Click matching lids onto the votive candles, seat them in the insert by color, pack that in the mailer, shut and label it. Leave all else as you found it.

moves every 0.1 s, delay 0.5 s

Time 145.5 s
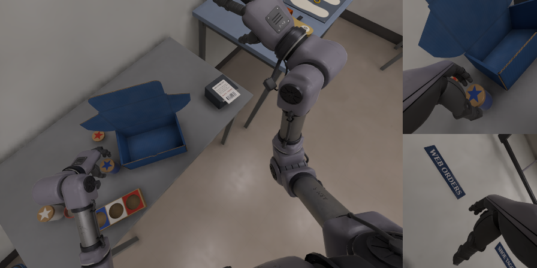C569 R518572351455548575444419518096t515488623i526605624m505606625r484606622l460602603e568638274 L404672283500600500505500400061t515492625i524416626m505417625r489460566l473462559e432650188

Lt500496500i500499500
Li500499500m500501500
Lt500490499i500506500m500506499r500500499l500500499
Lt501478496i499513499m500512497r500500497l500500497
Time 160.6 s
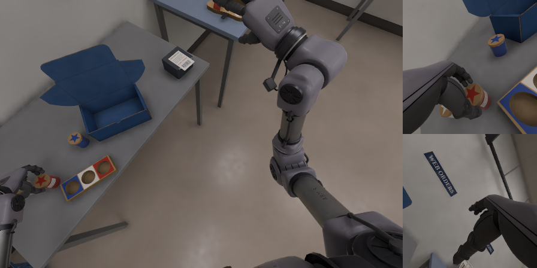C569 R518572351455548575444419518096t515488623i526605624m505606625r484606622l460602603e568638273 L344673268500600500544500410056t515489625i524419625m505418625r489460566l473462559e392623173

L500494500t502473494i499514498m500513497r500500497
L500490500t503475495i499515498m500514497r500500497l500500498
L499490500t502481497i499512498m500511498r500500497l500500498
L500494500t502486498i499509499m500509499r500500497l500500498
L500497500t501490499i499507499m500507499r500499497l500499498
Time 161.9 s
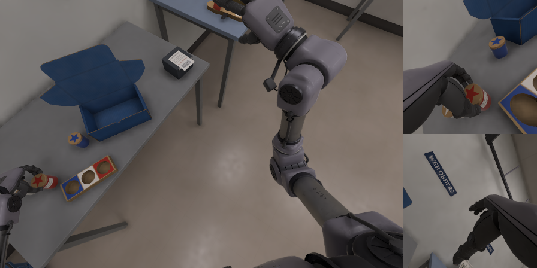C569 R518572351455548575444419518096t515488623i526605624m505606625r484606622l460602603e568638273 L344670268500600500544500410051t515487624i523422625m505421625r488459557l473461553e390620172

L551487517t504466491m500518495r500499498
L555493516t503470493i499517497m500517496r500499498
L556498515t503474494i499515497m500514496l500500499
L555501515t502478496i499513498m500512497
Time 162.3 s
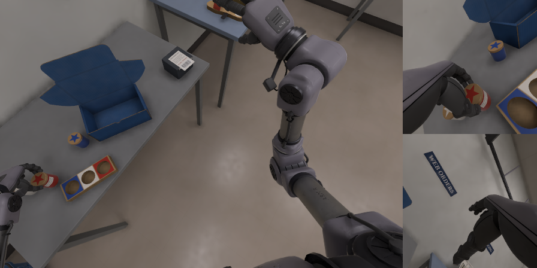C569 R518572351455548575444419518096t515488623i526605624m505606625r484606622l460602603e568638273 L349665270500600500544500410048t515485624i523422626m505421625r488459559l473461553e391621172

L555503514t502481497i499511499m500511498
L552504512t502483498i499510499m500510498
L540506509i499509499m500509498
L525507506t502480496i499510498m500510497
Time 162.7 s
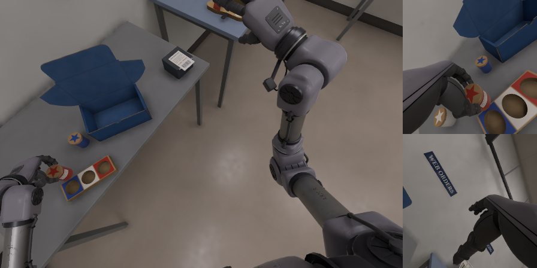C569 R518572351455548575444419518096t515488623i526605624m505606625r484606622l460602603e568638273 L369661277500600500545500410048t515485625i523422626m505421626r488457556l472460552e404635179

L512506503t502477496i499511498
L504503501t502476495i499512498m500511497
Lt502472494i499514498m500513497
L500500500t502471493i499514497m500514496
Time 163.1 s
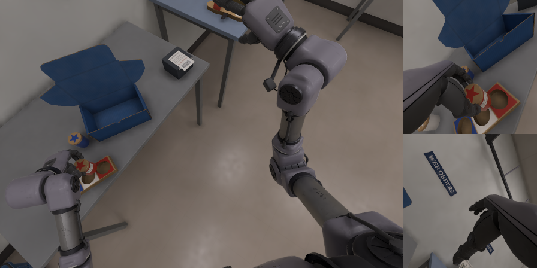C569 R518572351455548575444419518096t515488623i526605624m505606625r484606622l460602603e567638273 L391662282500600500545500410049t515486625i523423626m505422626r488457556l472460551e429649192

hold
Lt502472494
hold
L500501500t502474495i499513498m500513497
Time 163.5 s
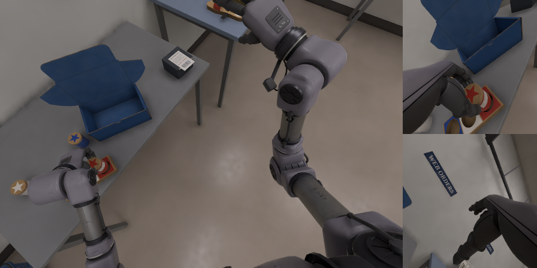C569 R518572351455548575444419518096t515488623i526605624m505606625r484606622l460602603e568638273 L396664283500600500544500410049t515486625i523423626m505422625r488457556l472460551e435651194

L500506501
L500510501t502476495i499512498m500512497
L500512500t502477496
L499513500
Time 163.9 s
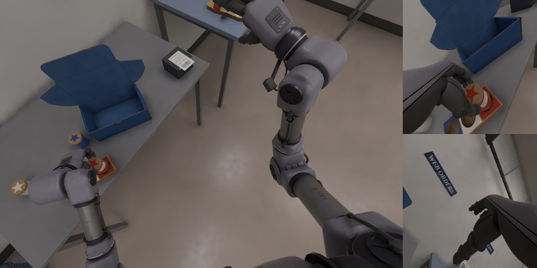C569 R518572351455548575444419518096t515488623i526605624m505606625r484606622l460602603e568638273 L396664283500600500544500410049t515486624i523423625m505422625r488457556l472460551e435651194

L499514500
L500512500
L500507500t502475495
L500502500
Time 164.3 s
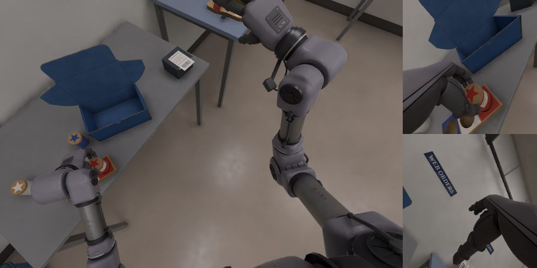C569 R518572351455548575444419518096t515488623i526605624m505606625r484606622l460602603e568638273 L396667283500600500544500410049t515486624i523423625m505422626r488457556l472460551e436651193

hold
Lt502473495i499513498m500513497
Lt501485498i500507499m500507498
Lt500499500i500501500m500501500
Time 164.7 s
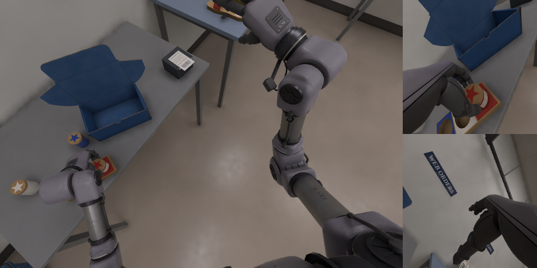C569 R518572351455548575444419518096t515488623i526605624m505606625r484606622l460602603e568638273 L396672283500600500544500410049t515486624i523423625m505422625r488457556l472460551e437651191

Lt500501500i500499500m500499500
hold
Lt500501500i500499500m500499500
Li500499500m500499500
Lt500504500i500496500m500496500
Li501495500m500495500r500502504l500501504
Lt500502500r500501505l501502505
Lm500499500r500501505l501502506
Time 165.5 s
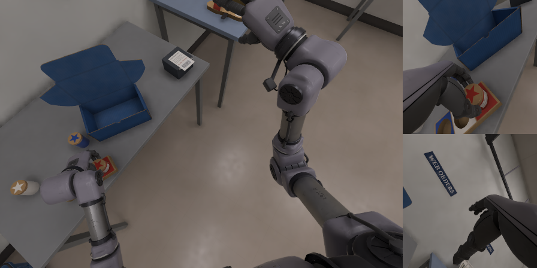C569 R518572351455548575444419518096t515488623i526605624m505606625r484606622l460602603e568638273 L396673283500600500544500410054t515489625i523420625m505420625r488457556l472460551e438651191

Lr500501505l500501504
Lt500499500r500501505l500500503
Lr500501504l500500502
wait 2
L498492499502497499500t500503500i500497500m500497500
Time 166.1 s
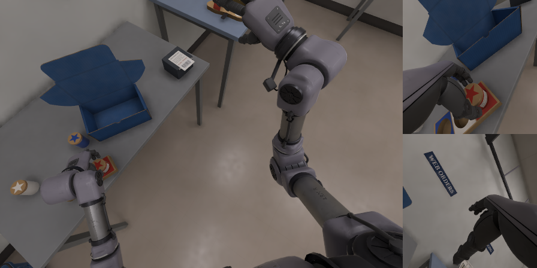C569 R518572351455548575444419518096t515488623i526605624m505606625r484606622l460602603e568638273 L396673283500600500544500410061t515491625i524416625m505415625r488459561l473462557e438651191

L494484498504493498500t500504500i500496500m500496500
L486483495506488497500
L478487493508484496500
L472490490509482496500
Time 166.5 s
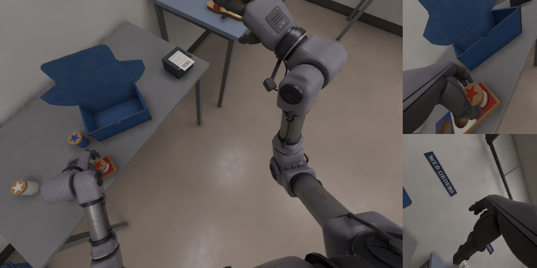C569 R518572351455548575444419518096t515488623i526605624m505606625r484606622l460602603e568638273 L396673283500600500544500410060t515491625i524416625m505416625r489460566l473463559e438651191

L468492489509482496500
L465493488509483496500
L460494487509483496500
L456495486509482496500
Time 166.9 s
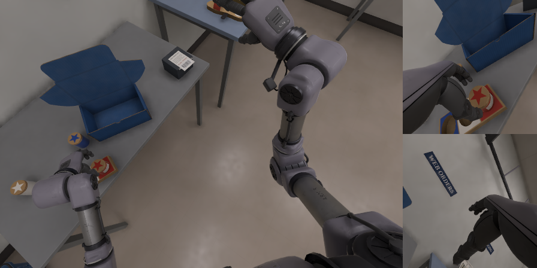C569 R518572351455548575444419518096t515488623i526605624m505606625r484606622l460602603e568638273 L391667282504600508558505418068t515494625i524412625m505412625r489460566l473463559e431650187

L452496485509482495500
L449497484509482495500
L447498483509482496500
L447499483509482496500
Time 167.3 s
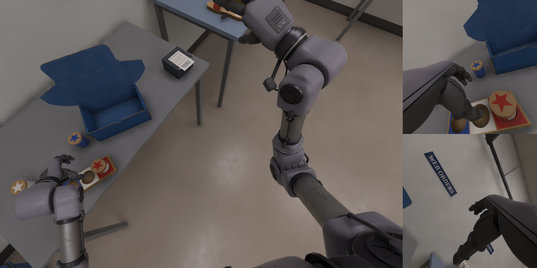C569 R518572351455548575444419518096t515488623i526605624m505606625r484606622l460602603e568638273 L377663277506597522576510436068t515495625i524412625m505412625r489460566l473463559e416642175

L448500483509482496500
L452500484509482496500
L457502486509482496500
L463504488509482496500
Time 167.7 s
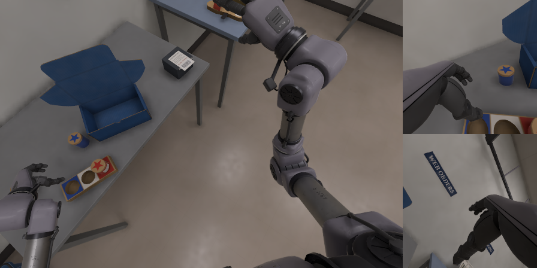C569 R518572351454548575444419518096t515488623i526605624m505606625r484606622l460602603e568638274 L356662271505593535591511459068t515495625i524412625m505412625r489460566l473463559e399627165

L469505489509482496500
L477507491509483496500
L482509493509483496500
L489511495507486497500
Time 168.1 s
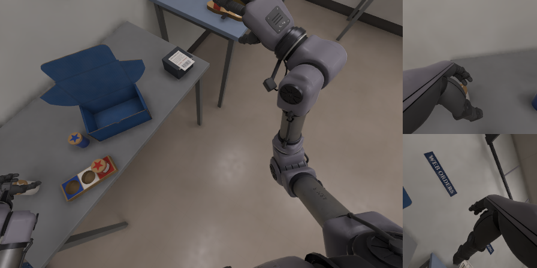C569 R518572351455548575444419518096t515488623i526605624m505606625r484606622l460602603e568638273 L336662265500588548598508484068t515495625i524412625m505412625r489460566l473463559e391617162

L495511497504490498500
L499508499502494499500
L499504500
hold
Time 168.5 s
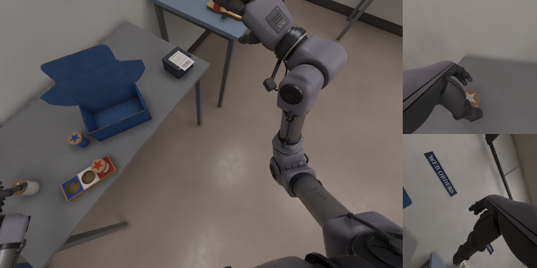C569 R518572351455548575444419518096t515488623i526605624m505606625r484606622l460602603e568638273 L325664262492581558600502510068t515495625i524412625m505412625r489460566l473463559e392619164

L500500500
hold
hold
L500508500
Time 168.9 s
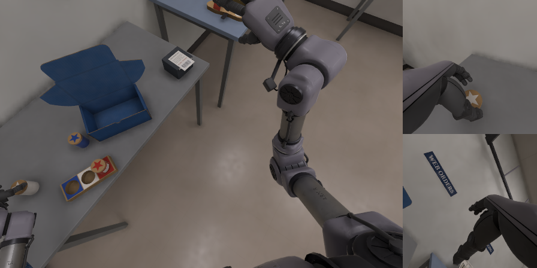C569 R518572351455548575444419518096t515488623i526605624m505606625r484606622l460602603e568638273 L323668261488579560598500520068t515495625i524412625m505412625r489460566l473463559e395623166

L500516500501500500500t500499500i500501500m500501500
L501521500
L501520500i500502500m500502500
L500517500t500496500i500505500m500505500
L500513500t500492500i499508500m500508500
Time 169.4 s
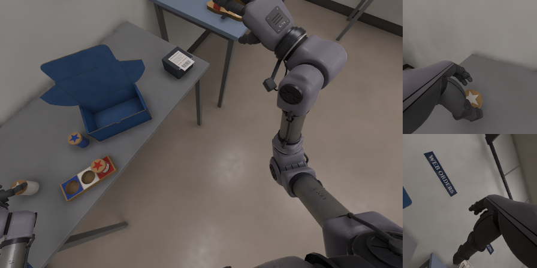C569 R518572351455548575444419518096t515488623i526605624m505606625r484606622l460602603e568638273 L323668261488579560598500519068t515495625i524412625m505412625r489460566l473463559e395624166

L500507500t500490500i500505500m500505500
L500503500t500496500i500505500m500505500
Lt500497500i500504500m500504500
Lt500495499m500503499
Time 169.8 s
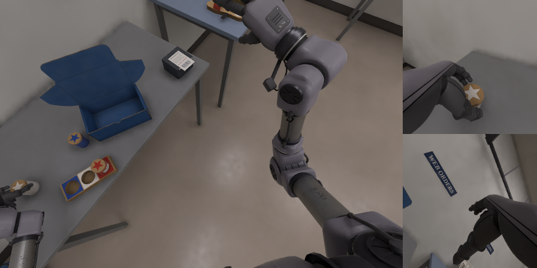C569 R518572351455548575444419518096t515488623i526605624m505606625r484606622l460602603e568638273 L323676261488578561598500519066t515494625i524413625m505413625r489460566l473463559e400629169

Lt501479497i499509499m500509498r500500497l500500498
Lt502466491i499515497m500515495
Lt503464490i499517497m500517495r500500497l500500497
Lt503464489i498519496m500519494r500500497
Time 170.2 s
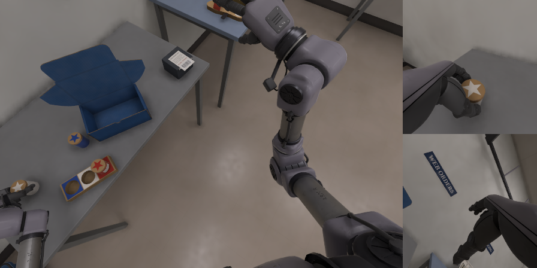C569 R518572351455548575444419518096t515488623i526605624m505606625r484606622l460602603e568638273 L323678261488578561598500519050t515486625i523421625m505421626r489460566l473463559e401631170

Lt504467490m500519495r500500497l500500498
Lt503470492i499516497m500517496r500500497l500500498
Lt503474494i499514498m500515497r500499497l500500498
Lt502477495i499512498m500513497l500499498
L501499500t502482497i499510499m500511498r500499497l500499498
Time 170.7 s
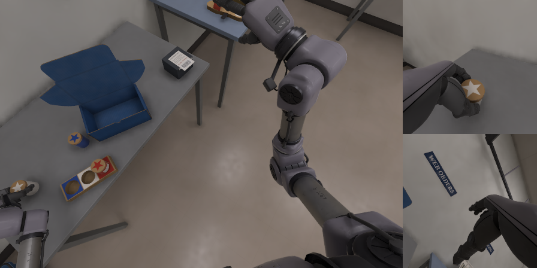C569 R518572351455548575444419518096t515488623i526605624m505606625r484606622l460602603e568638273 L323678261488578561598500519046t515483624i523422625m505421625r489460562l473462556e401631170

L505491501500502500500t502484497i499509499m500510498r500499498l500499498
L513484502500505500500t502485498i499508499m500509498r500499498
L527481505500509500500r500499499l500499499
L540483506500511500500t502480496i499510498m500511497
L549486508500512500500t502477495i499511498m500512497l500499499
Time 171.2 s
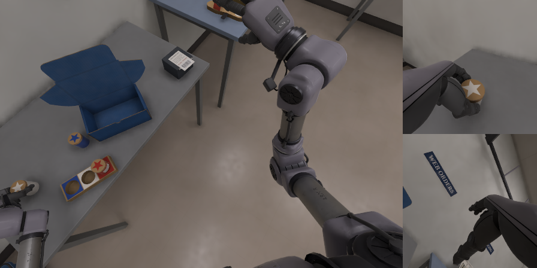C569 R518572351455548575444419518096t515488623i526605624m505606625r484606622l460602603e568638273 L323678261488578561598500519047t515483624i523422625m505421625r488459558l473462553e401631170

L550489509500512500500t503475495i499512498l500499499
L551492510500513500500t503474494m500513497
L550493510500512500500
L551494509500512500500
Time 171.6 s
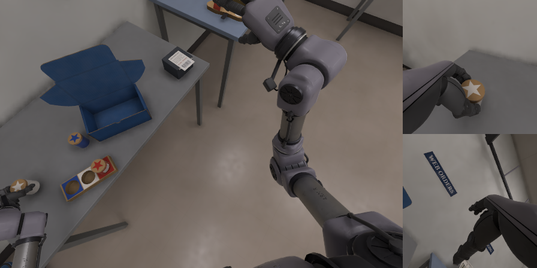C569 R518572351455548575444419518096t515488623i526605624m505606625r484606622l460602603e568638274 L331673263493579561599500511048t515485624i523422625m505422625r488458556l472461552e399626163

L552496510500512499500
L550498509500513499500
L547499509501513500500t503476495
L535503506501511500500
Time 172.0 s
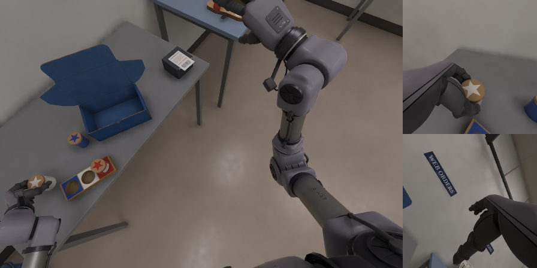C569 R518572351455548575444419518096t515488623i526605624m505606625r484606622l460602603e568638273 L352669266503579562600501494047t515484624i523423625m505422625r488457556l472460551e403627157

L521506504500508499500t502478495i499511498m500512497
L509505502
L503502501500502500500t502479496i499510499m500511498
Lt502478496
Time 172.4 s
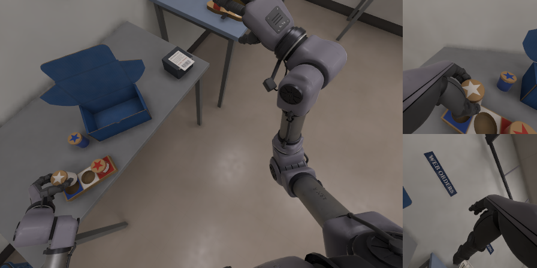C569 R518572351455548575444419518096t515488623i526605624m505606625r484606622l460602603e568638273 L374667270514579560597500477047t515484624i523422625m505422625r488457556l472460551e414635156

L500500500i499511498m500512497
Li499511498
hold
hold
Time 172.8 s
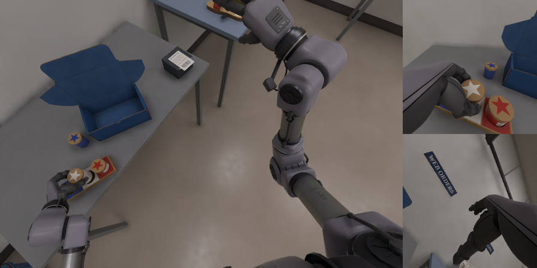C569 R518572351455548575444419518096t515488623i526605624m505606625r484606622l460602603e568638273 L382669271519579559595500468047t515484624i523423625m505422625r488457556l472460551e419638156

L500503501
L500508502
L500511502
L500513501
L499514500
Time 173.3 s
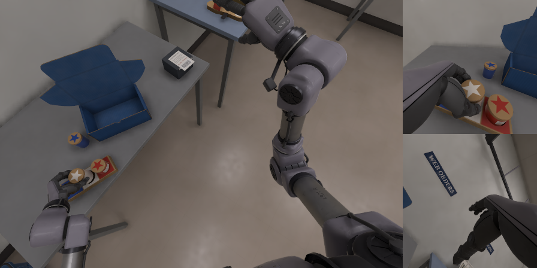C569 R518572351455548575444419518096t515488623i526605624m505606625r484606622l460602603e568638273 L382669271520579559595500468047t515484624i523423625m505422625r488457556l472460551e419638156

L500515500
L500510500
hold
hold
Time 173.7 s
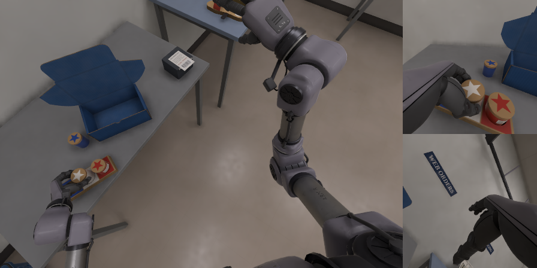C569 R518572351455548575444419518096t515488623i526605624m505606625r484606622l460602603e568638273 L382674272520579559595500468047t515484624i523423625m505422625r488457556l472460551e422640158

hold
Lt502483497i499508499m500508498
Lt501494500i500503500m500503500
Lt500501500i500499500m500499500
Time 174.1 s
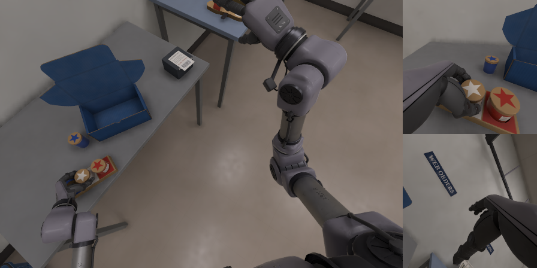C569 R518572351455548575444419518096t515488623i526605624m505606625r484606622l460602603e568638273 L382678272520579559595500468047t515485624i523423625m505422625r488457556l472460551e425641158

hold
Li500499500m500499500
Lt500501500i500499500m500499500
Lt500503500i500497500m500497500
Lt500506500i501494500m500494500r500501503l500501502
Lt500504500i500496500m500496500r500502506l500501504
Lt500502500r500502506l500501505
Lr500501506l500501505
Lt500499500l500501504
Lr500500503l500501503
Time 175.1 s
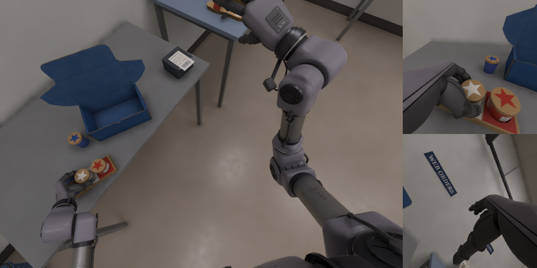C569 R518572351455548575444419518096t515488623i526605624m505606625r484606622l460602603e568638273 L382678272520579559595500468057t515489624i524418625m505417625r488458557l472460551e425641158

Ll500501502
hold
L500498500t500502500i500498500m500498500
L500488500t500503500i500497500m500497500
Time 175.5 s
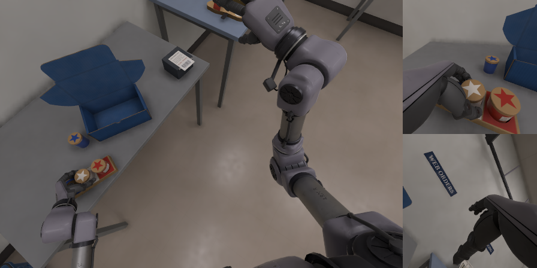C569 R518572351455548575444419518096t515488623i526605624m505606625r484606622l460602603e568638273 L382678272520579559595500468061t515491624i524416625m505415625r489460564l473462557e425641158

L499477502t500502500i500498500m500499500
L494470513t500503500i500497500m500498500
L489471527t500502500i500498500
L483479541
L478491546
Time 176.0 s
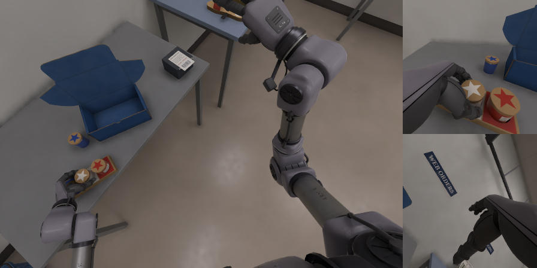C569 R518572351455548575444419518096t515488623i526605624m505606625r484606622l460602603e568638273 L382676272520579559595500468063t515492624i524414625m505414625r489460566l473463559e424641158

L475497548
L475499547
L476501547
L479502546500500500500
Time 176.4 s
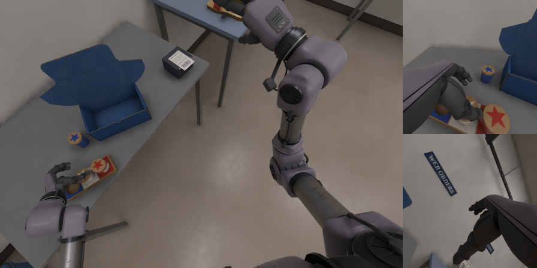C569 R518572351455548575444419518096t515488623i526605624m505606625r484606622l460602603e568638273 L378665281520579559595500468068t515495624i524412625m505412625r489460566l473463559e418642168

L486506535
L492509521
L497509508
L499505503
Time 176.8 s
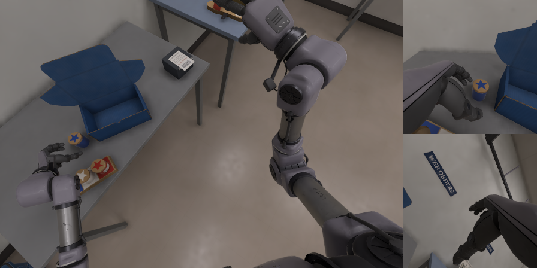C569 R518572351455548575444419518096t515488623i526605624m505606625r484606622l460602603e567638273 L368664301520579558595500468068t515495624i524412625m505412625r489460566l473463559e418645193

hold
hold
hold
L500508499
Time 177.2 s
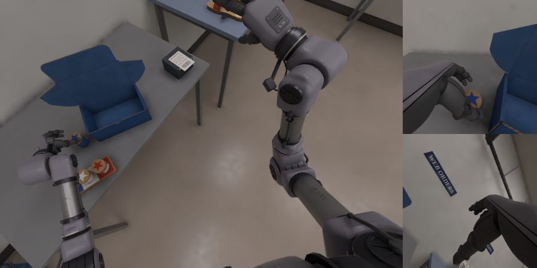C569 R518572351455548575444419518096t515488623i526605624m505606625r484606622l460602603e568638273 L364667311521579558595499467068t515495624i524412625m505412625r489460566l473463559e419644205

L500516499t500499500i500501500m500501500
L500522499
L500521500m500502500
L500518500t500495500i500504500m500505500
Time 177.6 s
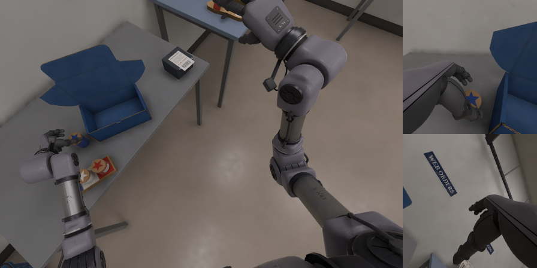C569 R518572351455548575444419518096t515488623i526605624m505606625r484606622l460602603e568638273 L364667312520579558595500468068t515495624i524412625m505412625r489460566l473463559e420644206

L500513500t500492500i499508500m500508500
L500508500t500490500i500505500m500505500
Lt500496500i500505500m500505500
Lt500501500i500504500m500504500
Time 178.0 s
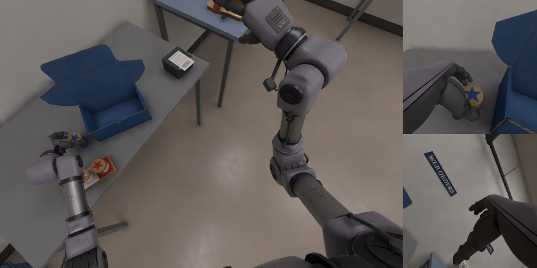C569 R518572351455548575444419518096t515488623i526605624m505606625r484606622l460602603e568638273 L364675312520579558595500468066t515494624i524413625m505413625r489460566l473463559e421644206

Lt500489499i500506500m500507499r500500499l500500499
Lt502473494i499512498m500512496r500500497l500500498
Lt503462490i499516497m500516495l500500497
Lt503465490r500500497
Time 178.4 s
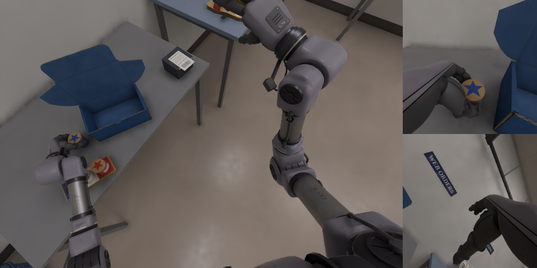C569 R518572351455548575444419518096t515488623i526605624m505606625r484606622l460602603e568638273 L364679312520579559595500468052t515486625i524419625m505420626r489460566l473463559e422645206

Lt503465490i499519496m500519495r500500497l500500498
Lt503468491i499517496m500518495l500500498
Lt503472493i499515497m500516496r500500497l500500498
L500499498t502477495i499512498m500513497l500499498
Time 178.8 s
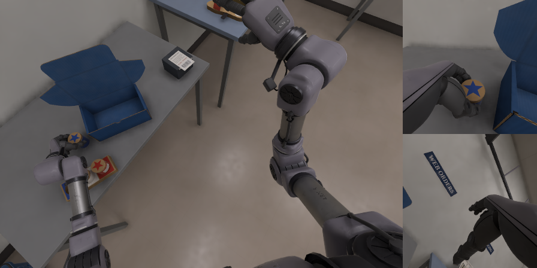C569 R518572351455548575444419518096t515488623i526605624m505606625r484606622l460602603e568638273 L364679312520579558595500468047t515484624i523423625m505422625r489460563l473463557e422645206

L500491493t502480497i499510499m500512498r500499497l500499498
L500483485t502482497i499509499m500511498l500499498
L499479470t502483497m500510498r500499498l500499498
L499480456i499508499m500509498r500499499
L500483448t503482497m500510498r500499499l500499499
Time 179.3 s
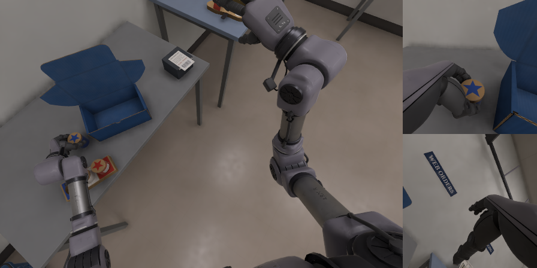C569 R518572351455548575444419518096t515488623i526605624m505606625r484606622l460602603e568638273 L364679312520579558595500468047t515484624i523423625m505422625r489460559l473462554e422645206

L501485447500500500500t503479496i499510498m500511497r500499499l500499499
L501488446t503477496i499511498m500512497
L502490447500500500500
L506496447t502476495
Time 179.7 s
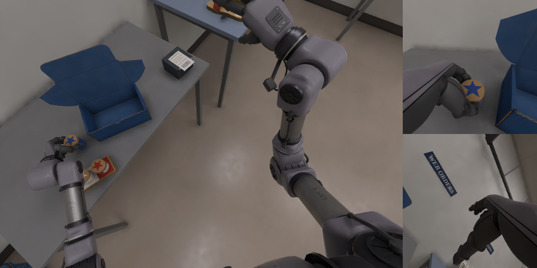C569 R518572351455548575444419518096t515488623i526605624m505606625r484606622l460602603e568638273 L364672303520579558595500468048t515485624i523423625m505422626r488458557l473461552e418644192

L509502451
L510507464
L508509477500501499500
L504507490
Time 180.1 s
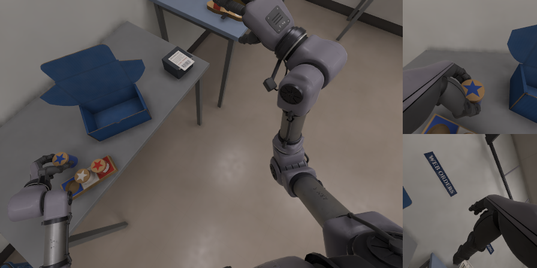C569 R518572351454548575444419518096t515488623i526605624m505606625r484606622l460602603e568638274 L364667281519579559595500468047t515485624i523423625m505422626r488457556l472460551e406632164

L501504495
hold
hold
hold
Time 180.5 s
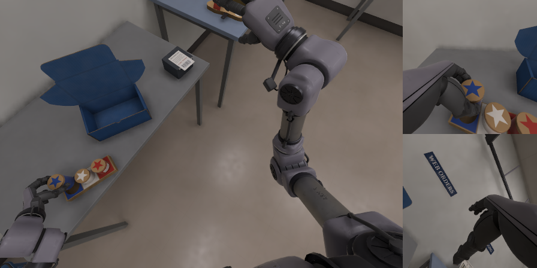C569 R518572351454548575444419518096t515488623i526605624m505606625r484606622l460602603e568638274 L368668263519579558595501468047t515484624i523423625m505422626r488457556l472460551e398615148

hold
hold
Lt503477496
hold
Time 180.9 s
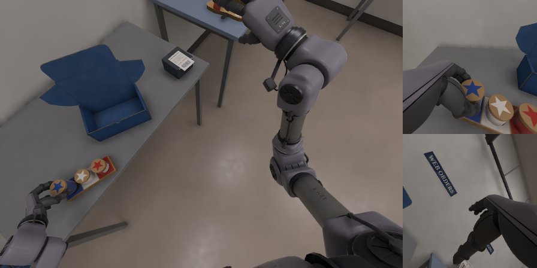C569 R518572351455548575444419518096t515488623i526605624m505606625r484606622l460602603e568638273 L368669261520579558595500468047t515484624i523423625m505422626r488457556l472460551e397614146

L500500501
hold
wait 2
L500503501
L500507502
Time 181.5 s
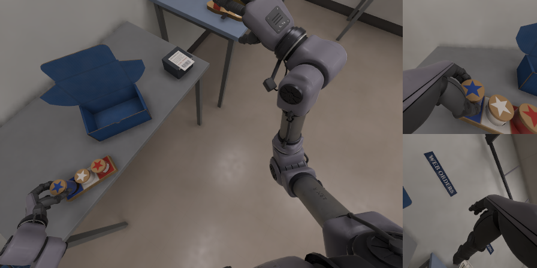C569 R518572351455548575444419518096t515488623i526605624m505606625r484606622l460602603e568638273 L368669261520579558595500468047t515484624i523423625m505422626r488457556l472460551e398614147

L501511502
L501512501
L500514500
L500515500
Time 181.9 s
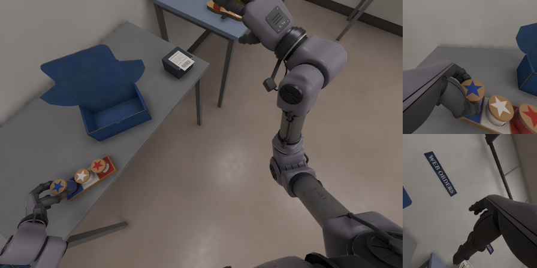C569 R518572351455548575444419518096t515488623i526605624m505606625r484606622l460602603e568638273 L368670262520579558595500468047t515484624i523423625m505422626r488457556l472460551e398615147

L501513500
hold
hold
hold
